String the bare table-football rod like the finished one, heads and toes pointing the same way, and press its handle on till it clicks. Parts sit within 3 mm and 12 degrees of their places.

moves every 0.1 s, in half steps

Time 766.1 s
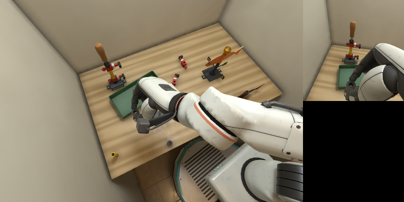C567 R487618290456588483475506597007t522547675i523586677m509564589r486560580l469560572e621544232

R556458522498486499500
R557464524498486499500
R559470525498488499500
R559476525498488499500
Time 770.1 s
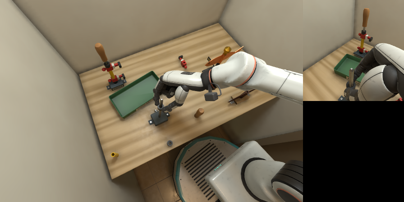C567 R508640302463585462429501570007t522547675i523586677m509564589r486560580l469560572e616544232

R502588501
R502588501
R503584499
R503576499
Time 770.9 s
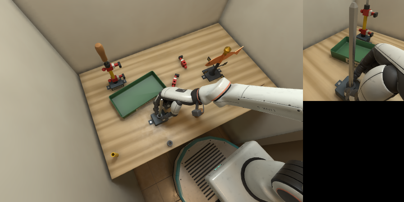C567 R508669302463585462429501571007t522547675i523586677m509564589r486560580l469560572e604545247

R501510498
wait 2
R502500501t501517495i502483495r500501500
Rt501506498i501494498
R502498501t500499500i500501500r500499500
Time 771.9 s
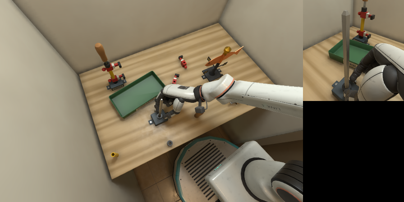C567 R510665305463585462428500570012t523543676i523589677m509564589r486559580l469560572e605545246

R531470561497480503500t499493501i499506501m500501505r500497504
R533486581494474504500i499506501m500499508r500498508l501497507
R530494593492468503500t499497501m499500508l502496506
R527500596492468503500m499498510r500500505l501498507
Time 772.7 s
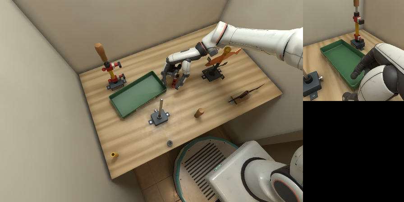C567 R522662342480578441405501533022t521536677i522597678m509561604r486557591l469556584e597561285

R519508578494474504500r500500503
R518510571495478502500l501500500
R518514566496478500500
R514514558496480500500
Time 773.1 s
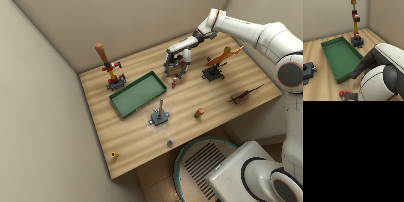C567 R527665357491576436401501515023t521536677i521598678m509562605r486557594l470556584e594579303

R513514551496482500500
R510512537497488501500
R507508525499492502500
R503502512
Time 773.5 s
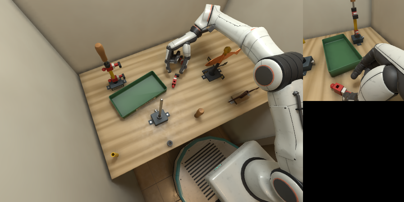C567 R529667365496575433400500506023t521536677i521598678m509562605r486557594l470556584e592595313

hold
hold
hold
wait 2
R500498496
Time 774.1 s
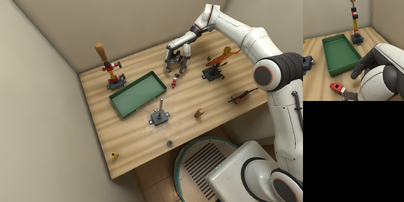C567 R529667365496575434400500506023t521536677i521598678m509562605r486557594l470556584e592596313

hold
hold
hold
R503510484
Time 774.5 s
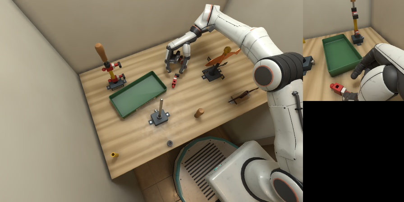C567 R529668364496575434400500507023t521536677i521598678m509562605r486557594l470556584e592595313

R504522469
R503532458
R498532458501500498500
R496528464
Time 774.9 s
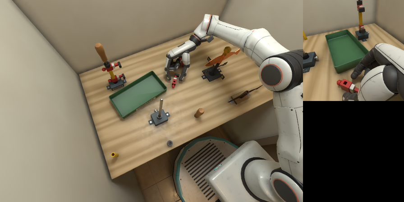C567 R529675356496575434400501507023t521536677i521598678m509562605r486557594l470556584e592589309

R496518474
R497510486
hold
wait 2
Rt500507500i500494500
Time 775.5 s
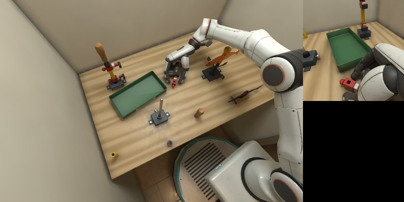C567 R528677353496575434400501506023t521536677i521598678m509562605r486557594l470556584e592587308

Rt500512500i501489500
Rt500512500i501487500
Rt500504499i500496499
Rt501512497i501489497m500500497r500500497l500500498
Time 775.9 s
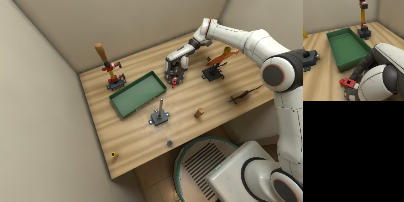C567 R528677353496575434400501506007t521547677i522587678m509562605r486557594l470556584e592587308

Rt502521493i503480493m500500495r500500496l500500496
Rt502527491i504475491r500500496l501501496
Rt503526491i504476491m500500495r500500496l501501496
R501484498i504476491m500500496r500500496l501501496
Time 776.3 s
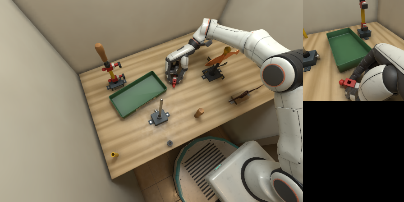C567 R528677353496575434400501506003t520550676i522585677m509562600r486557589l470557580e592587308

R502460496m500500496r500500496
R499436487502508501500t504524492i504477492m500500496r500501496l500501497
R495422470500520500500t504523492i504478492m500500496r500501496l500501497
R494416454500530500500t504522492m500500496r500501496l500501497
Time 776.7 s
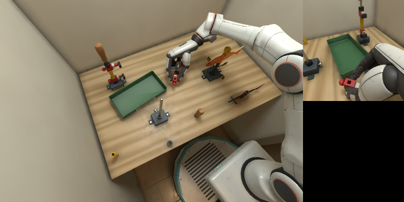C567 R527665350492575434401501514003t520550676i523585678m509563595r486558584l470558576e594577302

R492418447501534498500t504520493i503479493m500500496r499501496l500501497
R492418442501534498500t504519494i502480493m500500496
R493418440500534500500i502481493m500501497r499502498l500501498
R493420440500534500500t504518494m500501498
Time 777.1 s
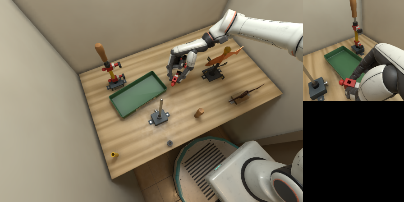C567 R525648339476575439408502539003t521550676i522585678m509563590r486559580l469559573e600557280

R493422440501534498500t504517495i503482494r500502499
R493426440501532498500r500502499
R493426439500532500500
R494426437500532500500
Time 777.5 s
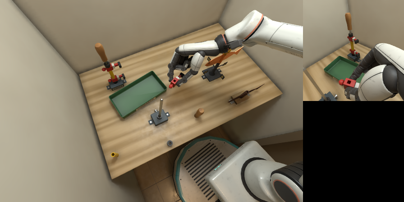C567 R522632327461576447421502561004t521550676i523585678m509564589r486561579l469559572e607546253

R497426436500532500500i502483494
R498432438500532500500t503516495
R496436442499530502500i502484495
R497448451501524503500
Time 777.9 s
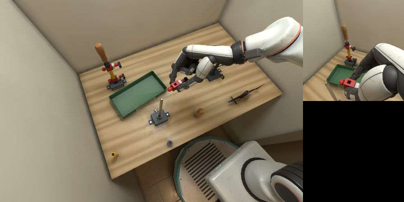C567 R521617314449575458438502579004t521549676i522585678m509564589r486561579l469559572e618544226

R500460465501518503500
R500476478499510502500
hold
hold
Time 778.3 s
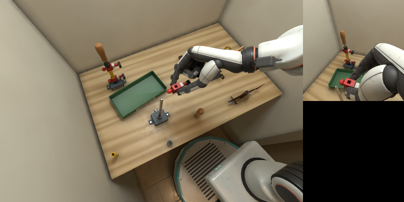C567 R520612309445575464446501584004t521550676i522585678m509564589r486561579l469559572e623546216

hold
Rt503515496i502485495
hold
hold
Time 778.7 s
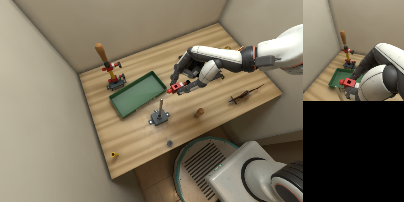C567 R520612309445575463446501584004t521550676i522585678m509564589r486561579l469559572e623546217

R502500501t503514495
hold
hold
R502500501500502500500t503515496
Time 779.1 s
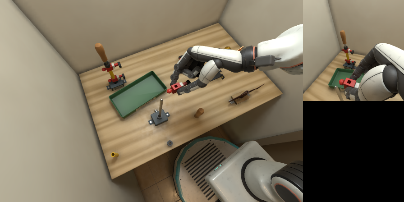C567 R520612309445575463446501584004t522549676i522585678m509564589r486561579l469559572e623546217

Rt503518495i503482494
R497498497t503519494i503480493
R481500488503502497500t503520494
R464500476504506495500t503519494i503481493
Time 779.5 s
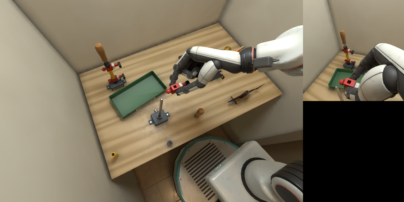C567 R519612308445576465447501585004t522550676i522585678m509564589r486561579l469559572e624546216

R457500469504508495500t503518495i503482494
R461500470506506496500
R472500479t503517495i503483495
R483502489502502501500t502516495
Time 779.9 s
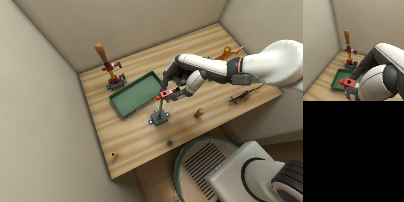C567 R510613303446579469450500587004t522550676i522586678m509564589r486561579l469559572e628547216

R493506495t502514495i502485495
R499508497t502513496i502486495
R502508501t502511497i501488496
R502510501
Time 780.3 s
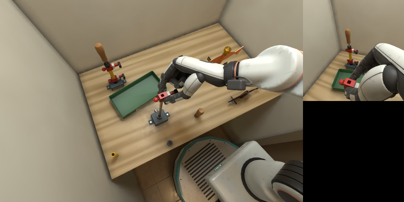C567 R509615302446578470451500587004t521549676i522585678m509564589r486561579l469559572e629547217

R502510501t502514496i502486496
R502510501
R502514501
R502522501
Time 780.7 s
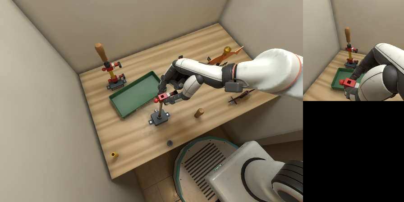C567 R509617302446578470451500587004t521549676i522585678m509564589r486561579l469559572e628546217

R500534500
R502546501t502512496i502487496
R502556501t502512497i502488496
R502566501t502511497
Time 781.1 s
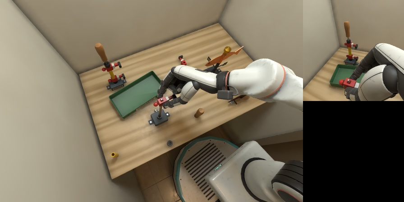C567 R509627302446578469450500587004t521549676i522585678m509564589r486561579l469559572e626546220

R502576501t502512497
R502584501
R502584501t503513496i502487496
R503584499
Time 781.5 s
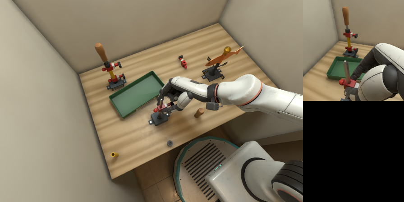C567 R509645302446578469450500587004t522549677i522585678m509564589r486561579l469559572e620544227

R503578499
R502570501
R502558501t502514496i502486496
R502546501
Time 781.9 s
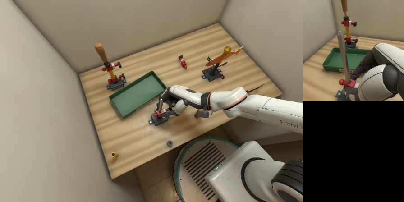C567 R509660302446578469450500587004t522549676i523585678m509564589r486561579l469559572e613543236

R503532499i502485495
R502524501i502486495
Rt502513496
Rt501513496i501487496
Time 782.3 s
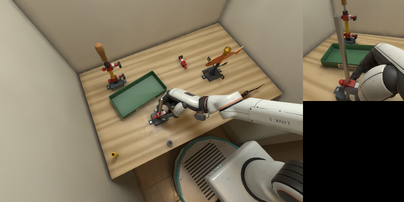C567 R510666302446578470451500587004t522549676i523585678m509564589r486561579l469559572e610544240

R503498499t502514496i502486496
Rt501515495i502485495
hold
hold
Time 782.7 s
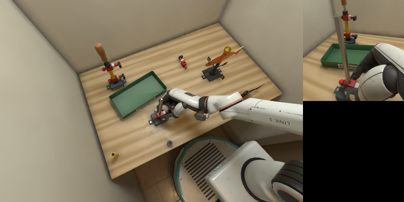C567 R510666302446578470451499587004t522549676i522585678m509564589r486561579l469559572e610544240

R502498501t501508498i501492498
R502496501t500501500i500499500
Rt500499500i500501500
R504494502t500499500i500501500
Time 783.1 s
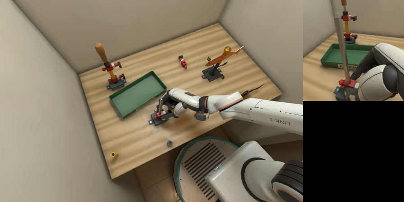C567 R510665302446578470451499587007t521548677i522587678m509564589r486561579l469559572e610544240

R511482505t501498500i500502500
R517468507t501498500i500502500
R518450510499498502500t500491500i499508500m500500503r500499502l500499502
R512436512500494504500t499491500m500500506r500497509l501497508
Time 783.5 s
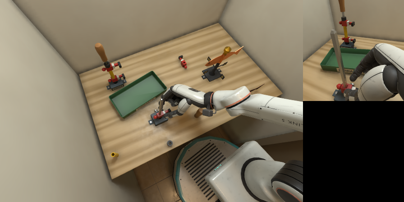C567 R512657304445578469450499587014t522542677i522592678m509564591r486560580l469559573e614543235

R508420512502490505500m500496508r500499507l500498505
R505408509502486505500i500502500m500498510r500499504l501497505
R496402500500484504500t500499500m499501506r500497505l501498504
R487402490500484504500m499501506r500497505
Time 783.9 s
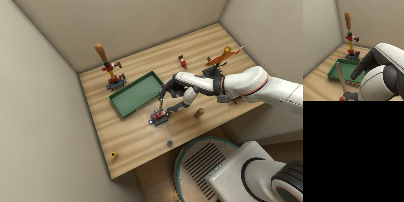C567 R512637305445576465442496581021t521537677i522596678m509562601r486557589l470555581e619544227

R474412480501484503500
R460422472501484503500m500500503r500500503l501500502
R446434464500486504500m500500503r500501502l500500502
R436442456499486506500r500501502
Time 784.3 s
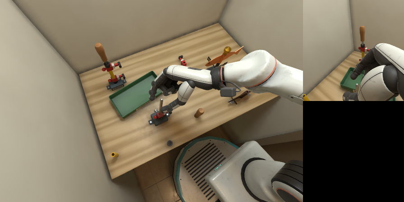C567 R504623299448576461435494576021t521537677i522596678m509562604r486556593l470555583e622544225

R425458451499486506500l500501502
R417476450500486504500
R411504449498488504500
R414532451497490501500
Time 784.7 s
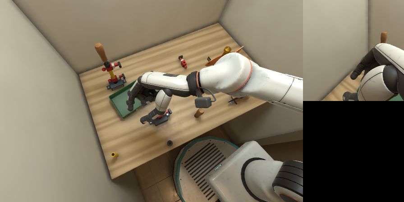C567 R485619286451575455427493568020t521537677i522596678m509561605r486557594l470555585e618544231

R425554451497492501500
R434566450497494503500
R447578451495496502500
R459584454495498502500
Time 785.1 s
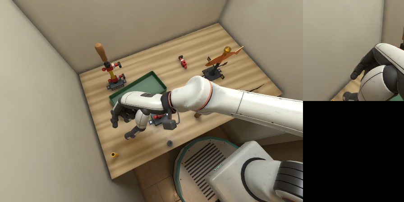C567 R471634275454574450423495564020t521537677i522596678m509561605r486557594l470556585e607544239

R470594459494500499500
R482600466492500499500
R489604476492500499500
R492602483494500499500
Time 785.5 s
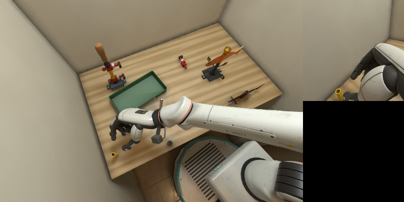C567 R466655268456571446422500563020t521537677i522596678m509561605r486557594l470556585e595546246

R496586490494500499500
R499564493
R502536496497502501500
hold
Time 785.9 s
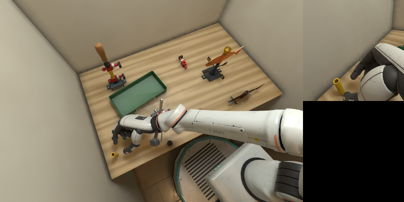C567 R465666266456569443422501563020t521537677i522596678m509561605r486557594l470556585e585550251

hold
hold
hold
R504498500
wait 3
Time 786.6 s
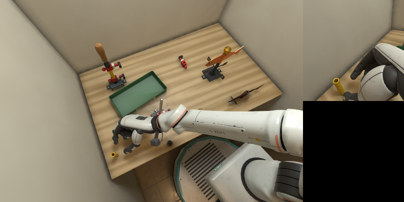C567 R466666266456570444422501563020t521537677i522596678m509561605r486557594l470556585e585550250

R494510489
R483524478
R478534469
R477532468
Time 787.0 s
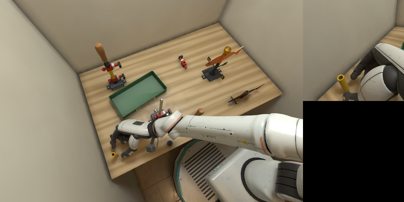C567 R462672261456570444422502563020t521537677i522596678m509561605r486557594l470556585e581551251

R481526472
R486518481
R493508491
hold
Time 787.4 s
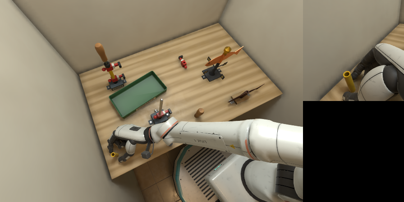C567 R459676258456570444422501563020t521537677i522596678m509561605r486557594l470556585e576554251

hold
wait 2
Rt500506500i500493500
Rt500511500i500487500
Rt500512500
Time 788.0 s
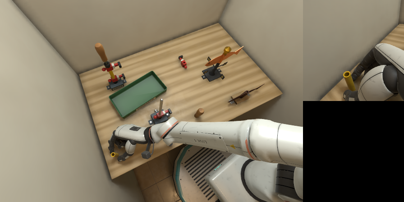C567 R459676258456570444422501563009t521544677i522588679m509561605r486557594l470556585e576554251

Rt501507499i501492498m500501499r500500499l501500499
Rt501500500i500498499m500501500r500500501
Rt500503499i501494499r499500500
Rt501510497i502488497m500500497r500501497l500500497
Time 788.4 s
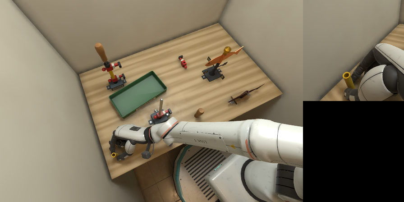C567 R459676258456570444422501563005t522547677i522584678m509562605r486557594l470556584e576554251

Rt501520494i503480494m500499495r500500496l500500496
R504482502t502521493i503480493r500500496l501500496
R504454502t502517495i503484494m500500495r500500496l501501496
R506426511502500501500t502514496i502487495m500500496r500500496
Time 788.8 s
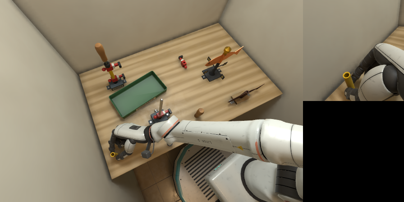C567 R459669258455570444422501563002t521548676i523581678m509562599r486557588l470556579e579552250

R511410526504498502500t502510497i502490497m500500496r500501496l501501497
R516402539504498502500t501509498i501492498m500500496r500501496l500501497
R519404547506498502500t501508498i501493498m500500496r500501496l500501497
R516408555506498502500t501506499i501493498m500500496r499501496l500501497
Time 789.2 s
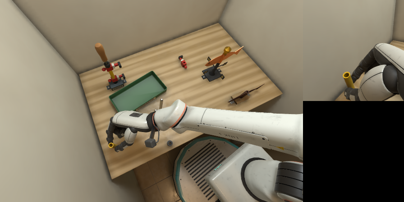C567 R462649267455571446422497562003t521548676i523582678m509562595r486558583l470558575e592547246

R514410560506500502500t501505499i500495499m500500496l500501497
R518418564504500502500t501504499i500497499m500501497r499502499l500501499
R523422573503498503500t501503499i500498499m500500501r500501501l500500502
R540434575501500503500t500502499m500500504r500500503l501499503
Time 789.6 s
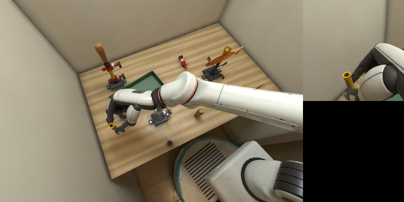C567 R466632282453571448422494562004t522547676i522583678m509563593r486559582l469558575e599545245

R561452571497502503500i500498499m500499505r500499504l501498504
R577462563494504504500t500504499i500497499m500499505r500499504l501499504
R586468558492506503500t501507498i501494498m500500502r500500502l501500502
R588464555493508501500t502511497i502490497m500501497r500501498l500501498
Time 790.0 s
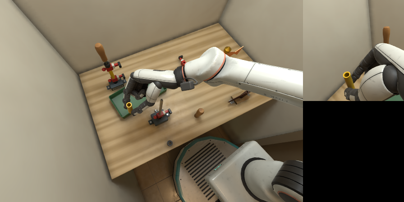C567 R482624296449568447425495566003t521548676i522582678m509562598r486558587l470557579e606544243

R581458550496506500500i502489497m500500496r500501496
R576452545497504497500t501512497i501488497m500500496l500501497
R572452539498504495500i501488496m500500496r500501496l500501497
R577456533500504496500t501510497i501490496m500501496l500501497
